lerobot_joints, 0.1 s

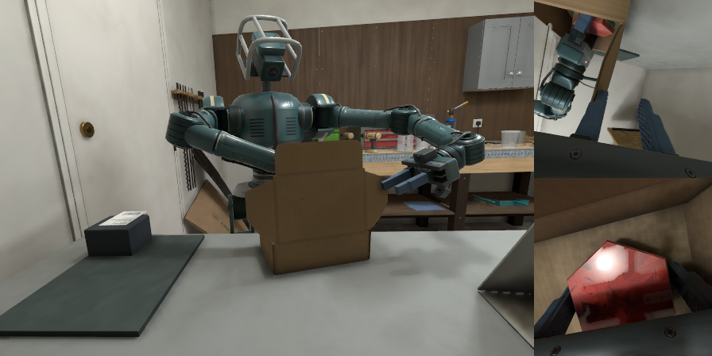R joints 86 16 -110 90 -109 66 -99, 494 -33 17, 25 0 -97, -1 -100 0, 103. L joints 84 41 -99 57 -13 70 -98, 579 160 182, 1 -94 -34, 100 0 1, 36. Torso joints 427. Base. Camera 1080 -237 331, -96 20 -20, 22 98 -4
{"right_j1.pos": 85.9, "right_j2.pos": 16.3, "right_j3.pos": -109.6, "right_j4.pos": 89.7, "right_j5.pos": -109.4, "right_j6.pos": 66.2, "right_j7.pos": -98.5, "right_grip.pos": 93, "left_j1.pos": 83.8, "left_j2.pos": 41.1, "left_j3.pos": -99.2, "left_j4.pos": 57.3, "left_j5.pos": -13.5, "left_j6.pos": 70.0, "left_j7.pos": -98.3, "left_grip.pos": 33, "t1.pos": 427.5, "forward.pos": 0.0, "left.pos": 0.0, "turn_left.pos": 0.0}

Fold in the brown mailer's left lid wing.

{"right_j1.pos": 84.5, "right_j2.pos": 16.5, "right_j3.pos": -110.1, "right_j4.pos": 88.8, "right_j5.pos": -110.0, "right_j6.pos": 64.3, "right_j7.pos": -98.9, "right_grip.pos": 93, "left_j1.pos": 84.0, "left_j2.pos": 45.0, "left_j3.pos": -99.3, "left_j4.pos": 67.1, "left_j5.pos": -14.4, "left_j6.pos": 64.6, "left_j7.pos": -96.5, "left_grip.pos": 57, "t1.pos": 426.5, "forward.pos": 0.0, "left.pos": 0.1, "turn_left.pos": 0.0}
